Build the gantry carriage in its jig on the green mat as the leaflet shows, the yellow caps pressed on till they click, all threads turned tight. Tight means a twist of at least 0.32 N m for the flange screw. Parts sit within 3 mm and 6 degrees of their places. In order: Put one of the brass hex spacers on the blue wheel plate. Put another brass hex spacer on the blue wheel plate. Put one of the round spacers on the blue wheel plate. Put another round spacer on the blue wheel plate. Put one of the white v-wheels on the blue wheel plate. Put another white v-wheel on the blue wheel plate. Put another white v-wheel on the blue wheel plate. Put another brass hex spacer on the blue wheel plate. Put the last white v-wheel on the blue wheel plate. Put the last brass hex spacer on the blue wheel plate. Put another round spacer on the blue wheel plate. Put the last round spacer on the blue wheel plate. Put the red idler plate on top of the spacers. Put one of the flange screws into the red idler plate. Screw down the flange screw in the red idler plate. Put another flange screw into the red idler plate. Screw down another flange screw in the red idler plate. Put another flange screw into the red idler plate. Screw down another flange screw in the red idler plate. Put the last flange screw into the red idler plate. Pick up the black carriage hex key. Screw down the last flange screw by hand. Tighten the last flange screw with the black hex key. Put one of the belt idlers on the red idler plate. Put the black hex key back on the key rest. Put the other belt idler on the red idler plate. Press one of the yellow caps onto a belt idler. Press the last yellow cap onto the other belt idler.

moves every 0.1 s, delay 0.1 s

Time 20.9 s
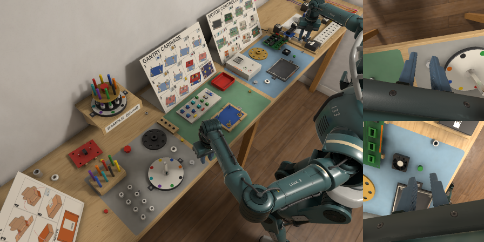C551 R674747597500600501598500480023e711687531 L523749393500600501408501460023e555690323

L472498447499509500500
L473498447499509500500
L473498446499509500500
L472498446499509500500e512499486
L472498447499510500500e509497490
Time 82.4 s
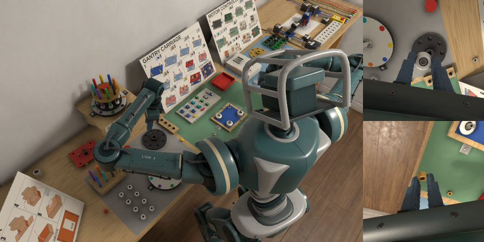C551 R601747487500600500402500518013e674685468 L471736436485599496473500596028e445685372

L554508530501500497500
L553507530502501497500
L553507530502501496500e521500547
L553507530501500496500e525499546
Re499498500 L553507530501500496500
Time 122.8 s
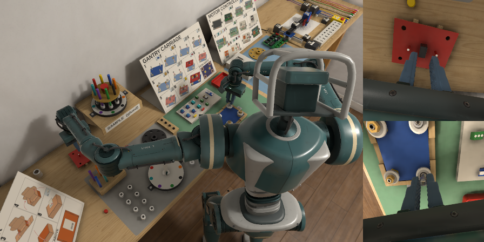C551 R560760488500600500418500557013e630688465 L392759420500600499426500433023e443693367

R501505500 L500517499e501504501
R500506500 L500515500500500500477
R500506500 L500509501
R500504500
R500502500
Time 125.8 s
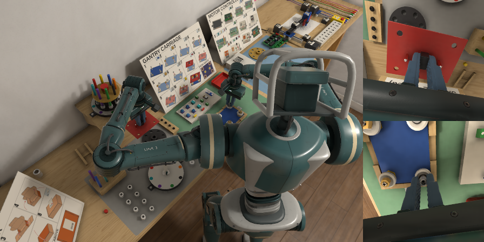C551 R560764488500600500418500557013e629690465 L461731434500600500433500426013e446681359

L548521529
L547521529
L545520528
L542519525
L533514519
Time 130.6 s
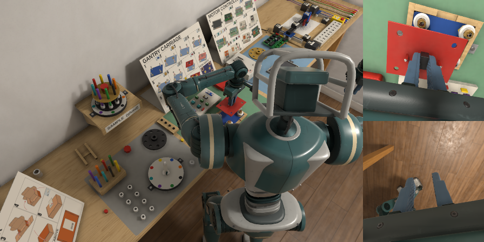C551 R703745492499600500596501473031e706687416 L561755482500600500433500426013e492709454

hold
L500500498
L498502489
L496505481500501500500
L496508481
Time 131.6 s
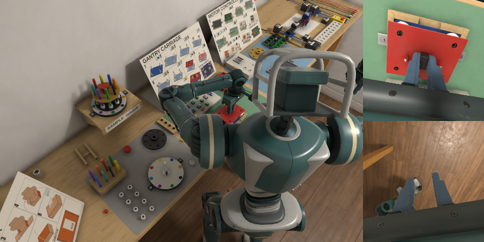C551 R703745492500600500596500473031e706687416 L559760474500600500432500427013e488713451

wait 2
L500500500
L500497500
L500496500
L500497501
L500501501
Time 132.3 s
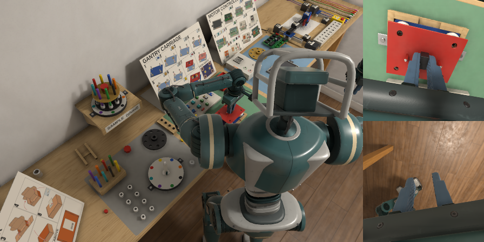C551 R703746492500600500596500473031e706687416 L559759474500600500431500427013e488713451

L500503500
L500504500
L500504500
L500503500
hold
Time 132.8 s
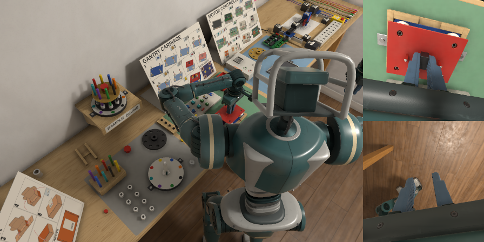C551 R703745492500600500596500473031e706687416 L559760474500600500432500427013e488713451

hold
L500502500501500500510
L500502500501500500509
hold
hold
L499492500
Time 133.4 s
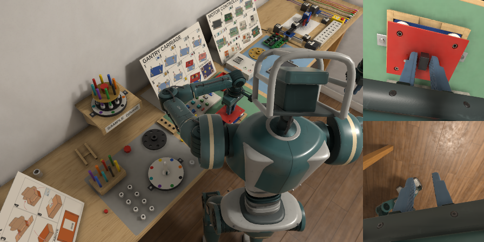C551 R703746492500600500596500473031e706687416 L559761474500600500432500427022e488714451

L499478500500499500500
L487474497e489484499
L465483491
L449493487500499500500
L444499485499498500500
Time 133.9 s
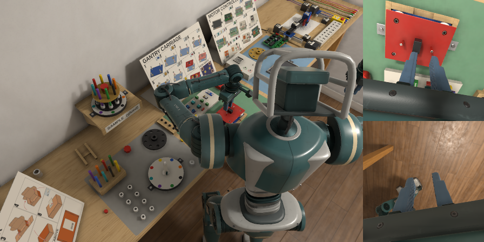C551 R704746492500600500596500473031e706687416 L551752472500600501432500427022e481709449

L443500485499498500495
L443500485
L443501484
L443500485500499501500
L444500485499498501500
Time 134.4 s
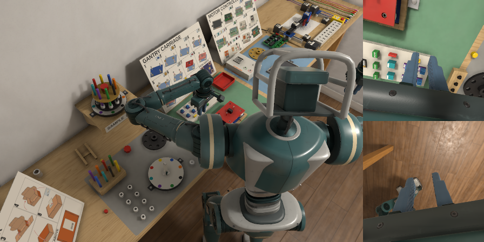C551 R703745492500600500596500473031e706687416 L517752462501600500434501425017e452704420

L444500485
L450504487500499500500
L463509490500499500500
L478509494
L491505498
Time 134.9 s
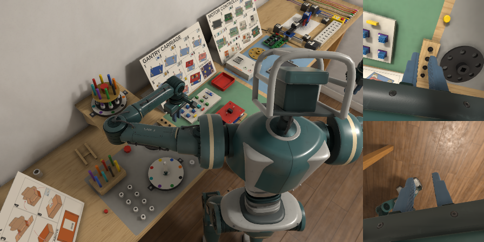C551 R703745492500600500596500473031e706687416 L491754455501600500436500423017e443697397

hold
hold
L502511497500497500500
L502522495500494500500
L501526496500495500500
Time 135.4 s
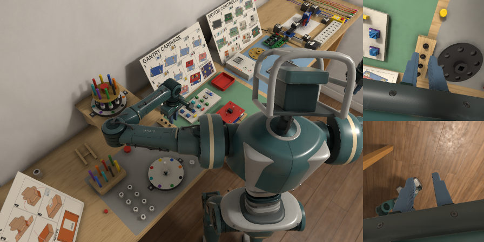C551 R703745492500600500596500473031e706687416 L491757455500600500437500422017e443698397

L501525498
L500521500
L500515500
L500508500
hold
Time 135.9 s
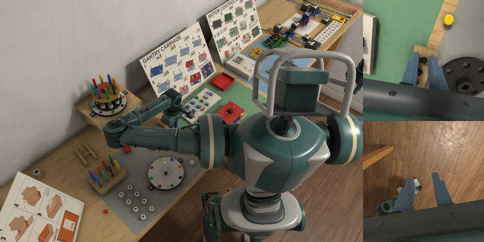C551 R703745492500600500596500473031e706687416 L491769454500600500441500419017e443700397

hold
L500499500
L500495500
L500494500
L500497500500500500483
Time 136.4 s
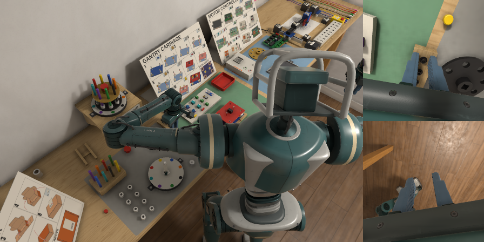C551 R703746492500600500596500473031e706687416 L491767453500600500441500419017e443700397

hold
hold
hold
L500498500
L500487500
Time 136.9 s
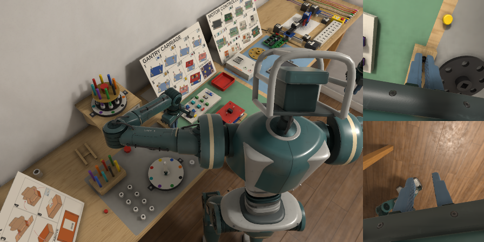C551 R703745492500600500596500473031e706687416 L491767453500600500441500419007e443700397

L501475501500499500500
L507465502500496500500
L516461505500493500500e503494516
R500500500 L531471511500490500500e508504532
L545484515500489500500e516511548
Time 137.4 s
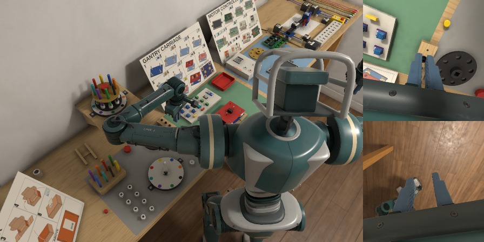C551 R703745492500600500596500473031e706687416 L496751455500600500447500415007e444697400

L552494517500488500500
L552498518500488500500
L553500517500489499500
L553501517501489499500
L552501518501489500500
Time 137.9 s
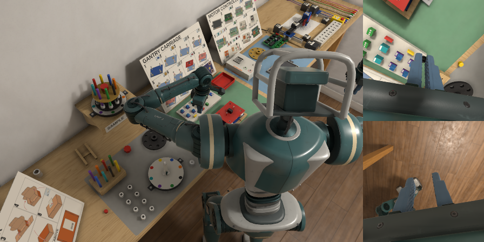C551 R703745492500600500596500473031e706687416 L527749466500600500469500405007e461706433

L549503516500490500500
L536510511500492499500
L520517506501494499500
L508514503501496499500
L502507501
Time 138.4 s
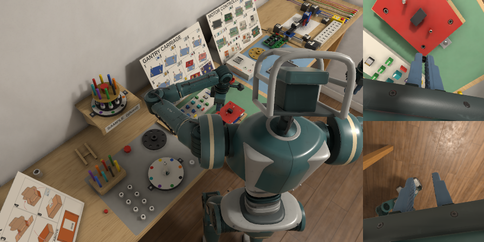C551 R703745492500600500596500473031e706687416 L544754472500600500483500401007e475711444

L501502501
hold
hold
hold
L503504499
L505507498
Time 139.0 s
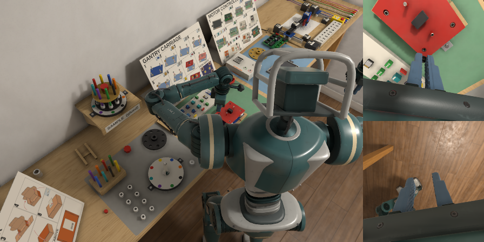C551 R703745492500600500596500473031e706687416 L544755472500600500483500401007e475711444

L504508499
L502506500
L500506500
L499506500
L499506500
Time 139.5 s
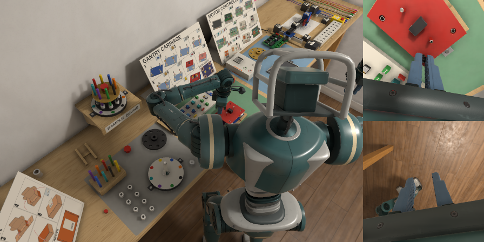C551 R703745492500600500596500473031e706687416 L545759471500600500483500401007e476713444

L500506500e500499500
hold
L500502500
hold
hold
L500502500500523501500
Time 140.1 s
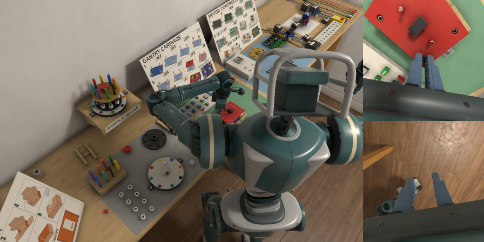C551 R703745492500600500596500473031e706687416 L545760471500600500483500401007e476713444

L500502500500547501500
L500502500500556501500
L500502500500557501500
L500502500499557501500e497492501
L500502500499556501500
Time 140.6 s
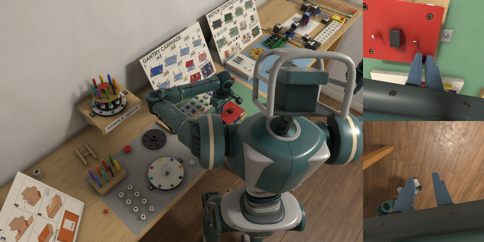C551 R703745492500600500596500473031e706687416 L545760471500600501413500451007e476709445

L500502500499556501500
L500501500500557500500
L500501501500557500500
L500502501500556501500
L500502501500556501500e500492502
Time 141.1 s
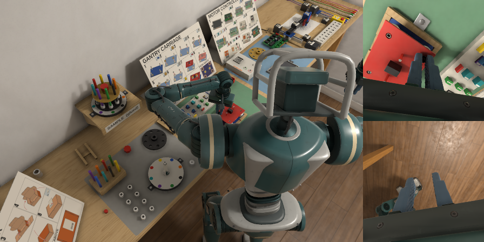C551 R703745492500600500596500473031e706687416 L545760471500600500415500553007e475707445

L500501501500557501500
L500501501500557501500
L500501501500556501500
L501501501500556501500
L501501501500556501500
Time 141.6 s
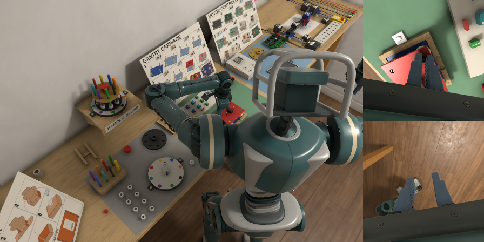C551 R703745492500600500596500473031e706687416 L545760471500600500506500600007e475704446

L501501501499556501500e501493502
L501501500499556501500
L501501500500556501500
L501501500500556500500
L501501500500556500500
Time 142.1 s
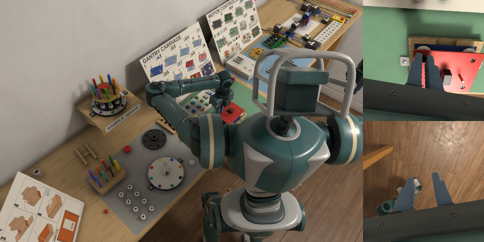C551 R703745492500600500596500473031e706687416 L545760472500600500591500543007e475701447

L501501500500556501500
L501501500500556501500e502493502
L501501500499556501500
L501501499499556501500
L500501499500548500510
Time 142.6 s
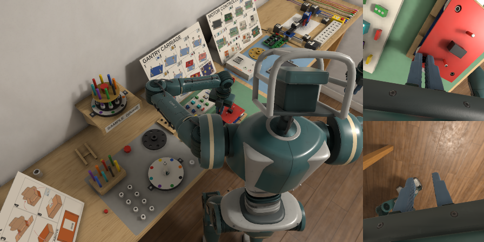C551 R703745492500600500596500473031e706687416 L545760472500600500587500450007e475699447

L500501499500508500507
L499500499500465500500
L500499500500446499500e499503499
L500500500500442499500
L500500500500442499500
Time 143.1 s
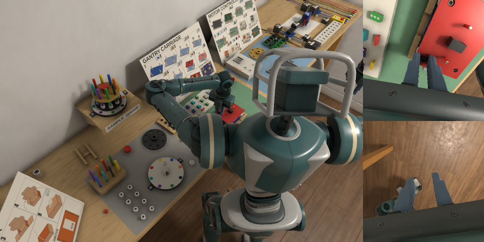C551 R703745492500600500596500473031e706687416 L545760471500600500590500457014e475699447

L500500500501442500500e500502500
L500500500501442500500
L500500500500442499500
L500500500500442499500
L500500501500442499500e501502500
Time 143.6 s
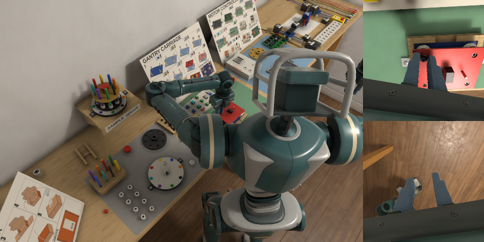C551 R703745492500600500596500473031e706687416 L545760471500600500571500570014e475703446

L500500500500442499500
L500500500500442500500
L500500500500443500500
L500500500501442499500e500504499
L500500500501442499500
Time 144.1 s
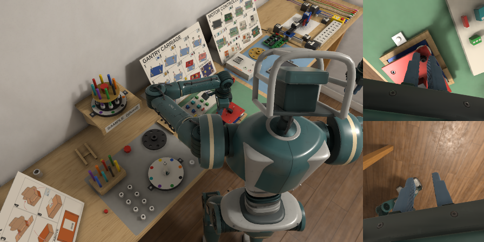C551 R703745492500600500596500473031e706687416 L545760472500600500469500595014e475705446

L500500500500443499500
L500500500500442499500e502504500
L500500500500442499500
L500500500500443499500
L500500500500443499500
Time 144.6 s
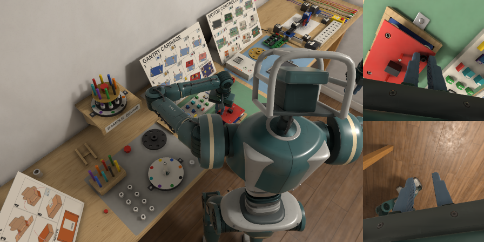C551 R703745492500600500596500473031e706687416 L545760472500600500401500515014e475708445

L500500500500442500500e501504500
L501500500500442499500
L500500500500442499500
L500500500500442500500
L500500500500442500500e501505499
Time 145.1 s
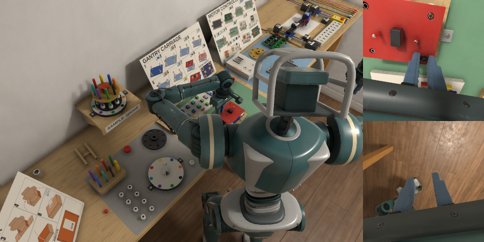C551 R703745492500600500596500473031e706687416 L545760472500600500434500425014e476711445

L500500500501450499486
L500501500501491500500
L500501500500535501500
L500501500499555501500
L500501500499558500500
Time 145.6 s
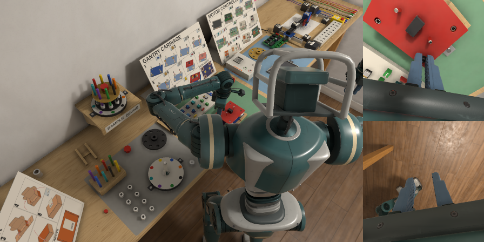C551 R703745492500600500596500473031e706687416 L545760472500600500456500410007e476712445

L500501500500558500500e498491501
L500501500500558501500
L500501500500558501500
L500501500500558501500
L500501500500558501500
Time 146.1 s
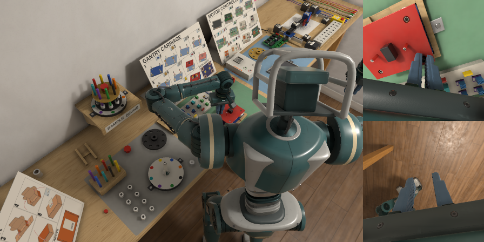C551 R703745492500600500596500473031e706687416 L545760471500600500400500500007e475708445

L500501500499558501500
L500501500499558501500e500492502
L501501500500558501500
L501501500500558501500
L501501500500558501500
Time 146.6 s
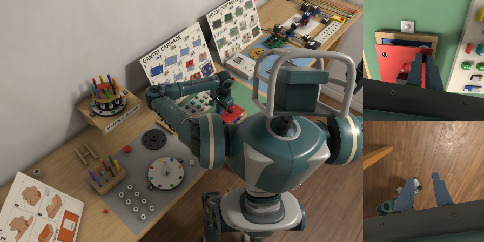C551 R703745492500600500596500473031e706687416 L545760471500600500445500584007e475705446

L501501500499558501500
L501501500499558500500
L501501500500558500500e499492501
L500501500500558501500
L500501499500558501500
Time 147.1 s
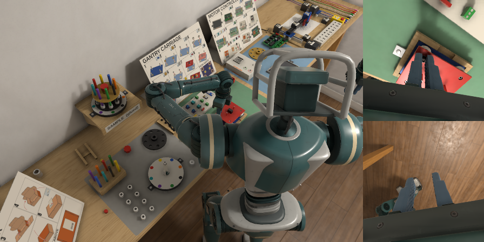C551 R703745492500600500596500473031e706687416 L545760472500600500560500580007e475701447

L500501499499558501500
L500501500499558501500
L500501500499558501500
L500501500500557501500
L500501500500558501500
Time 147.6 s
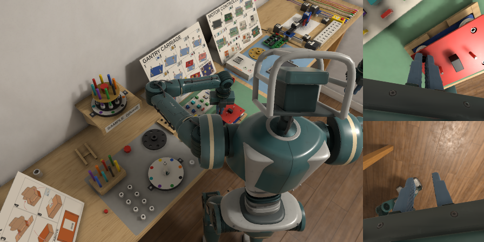C551 R703745492500600500596500473031e706687416 L545760472500600500598500482007e475700447

L500501500499558501500e500494501
L499501500499554501500
L499501500500533500500
L499500500500511500500
hold
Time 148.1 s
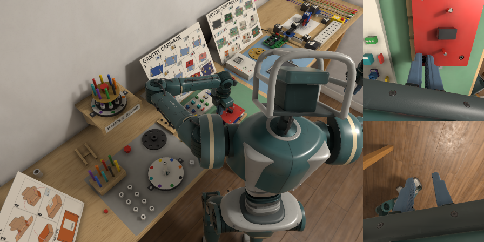C551 R703745492500600500596500473031e706687416 L545760472500600500553500415007e475698447

hold
L500500500500475500510
L500500500500451500507
L500500500500443499500e501502500
L500500500501442499500
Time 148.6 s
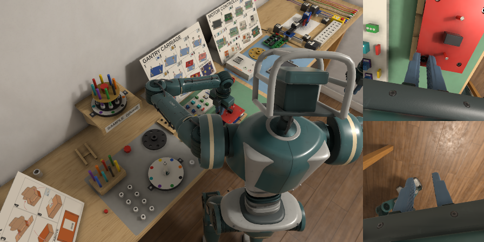C551 R703745492500600500596500473031e706687416 L545760471500600500585500448017e475699447

L500500500501443500500
L500501500500443499500
L500500500500442499500e501503500
L500500500500442500500
L500500500500442500500
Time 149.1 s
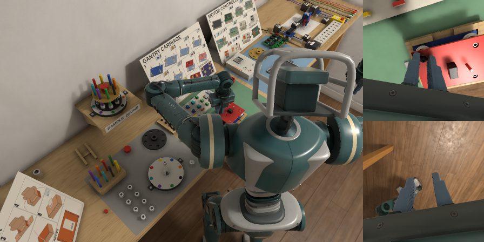C551 R703745492500600500596500473031e706687416 L545760472500600500585500553014e475701447

L500500500500442499500
L500500500501442499500e499502499
L500500500501442499500
L500500500500442499500
L500501500500442499500
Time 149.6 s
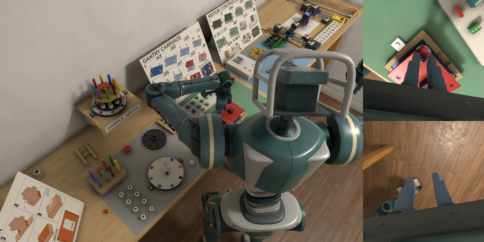C551 R703745492500600500596500473031e706687416 L545760472500600500491500600014e475704446

L500500500500442500500e501503500
L500500500500442499500
L500500500500443499500
L500500500500443499500
L501500500500442500500e501504500
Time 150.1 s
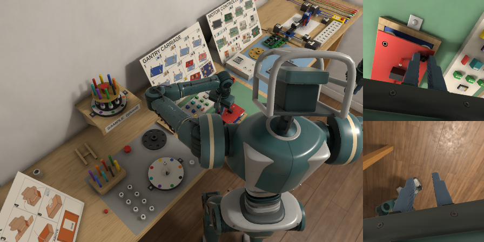C551 R703745492500600500596500473031e706687416 L545760471500600500407500536014e475708445

L501500500500442500500
L500500500500442499500
L500500500501442499500
L500500500501442499500e501505499
L500500499500442499500
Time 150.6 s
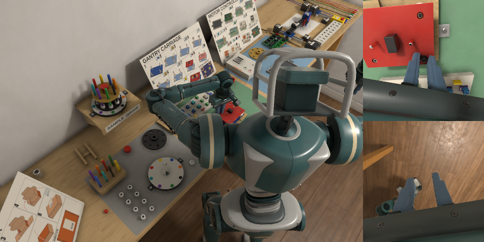C551 R703745492500600500596500473031e706687416 L545760472500600500419500441014e476710445

L499500500500442499500
L500500500500450500486
L500500500500491500500e501498501
L500500500500535500500
L500500500500555501500
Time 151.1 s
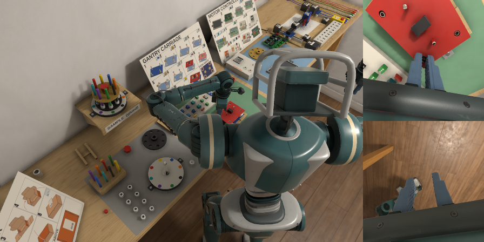C551 R703745492500600500596500473031e706687416 L545760471500600500476500403007e476712444

L500500500500558501500
L500500500500558501500
L500500501500558501500
L500500501499558501500e499491502
L500500500499558501500
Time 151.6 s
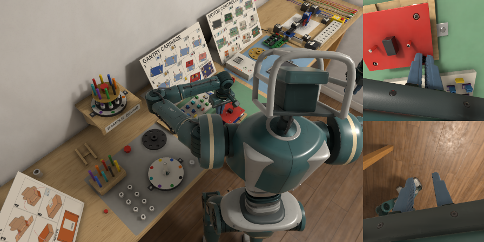C551 R703745492500600500596500473031e706687416 L545761471500600500403500477007e475708445

L500500500500558501500
L500500500500558501500
L501500500500558501500
L501500500499558501500
L501500500499558501500e500493502
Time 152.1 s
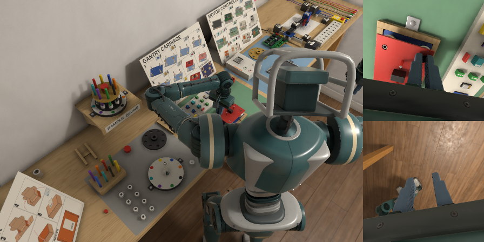C551 R703745492500600500596500473031e706687416 L545761472500600500436500577007e475706446

L500500500500558500500
L500500500500558500500
L501500500500558501500
L501500500500558501500e501493502
L500500499500558501500
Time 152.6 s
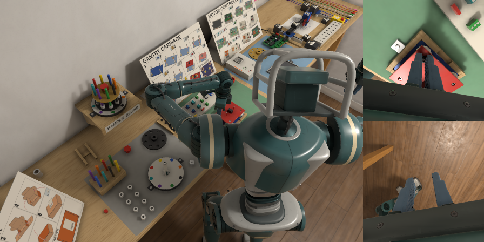C551 R703745492500600500596500473031e706687416 L545761472500600500541500591007e475702446

L500500499499558501500
L500500500499557501500
L500500500500557501500
L500500500500558500500e501494501
L500500500499558501500
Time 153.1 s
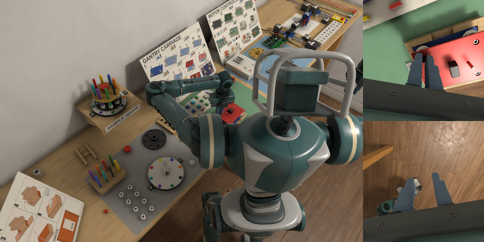C551 R703745492500600500596500473031e706687416 L545761472500600500600500505007e475700447

L500500500500558501500
L500500500500558501500
L500500500500549501510
L499500500500508500507
L499500500500465499500e501500500
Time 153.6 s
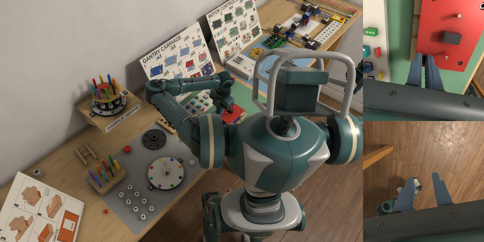C551 R703745492500600500596500473031e706687416 L545761472500600500562500421016e475699447

L500500500500446499500
L500500500500443500500
L500501500500442500500
L500500500500442499500e501502500
L500500500501442499500
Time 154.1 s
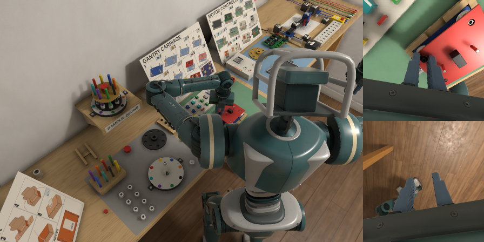C551 R703745492500600500596500473031e706687416 L545761472500600500600500500014e475701447

L500500500501442499500
L500500500500442499500
L500500500500442500500e500503500
L500500500500443500500
L501500500500443499500
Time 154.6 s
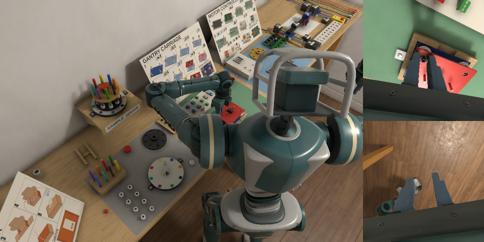C551 R703745492500600500596500473031e706687416 L545761472500600500544500590014e475702446

L500500500500442499500
L500500500500442499500e500504499
L500500500501442499500
L500500500500442500500
L500500500500442500500e501504500
